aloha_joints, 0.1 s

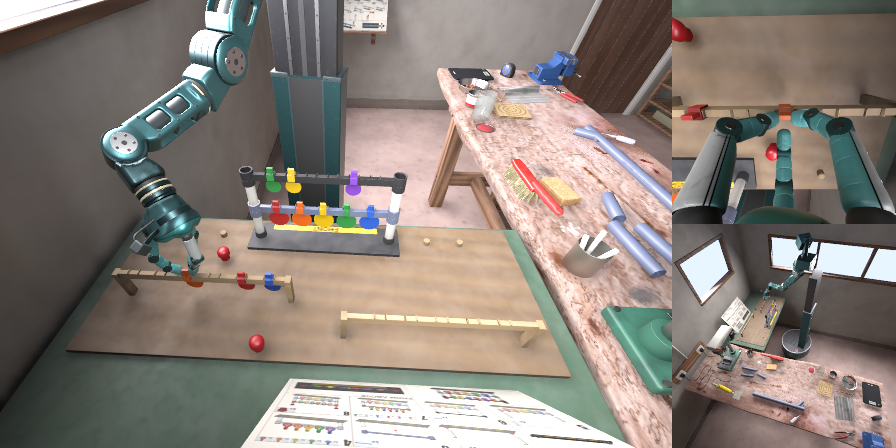R joints 17 32 47 47 -74 79, 583 -65 109, 16 4 -99, -34 -93 -9, 16, tips 0 -15 152, 16 9 152, -14 8 152. Torso joints 829. Base. Camera 888 318 612, -69 -16 -71, -23 97 1
[0.305, 0.566, 0.813, 0.819, -1.296, 1.371, 0.11, 0.000, -0.015, 0.152, 0.016, 0.009, 0.152, -0.014, 0.008, 0.152, 0.829, 0.000, 0.000, 0.000]

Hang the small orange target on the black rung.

[0.305, 0.566, 0.811, 0.819, -1.296, 1.371, 0.00, 0.000, -0.008, 0.148, 0.004, 0.002, 0.146, -0.004, 0.002, 0.146, 0.829, 0.000, 0.000, 0.000]
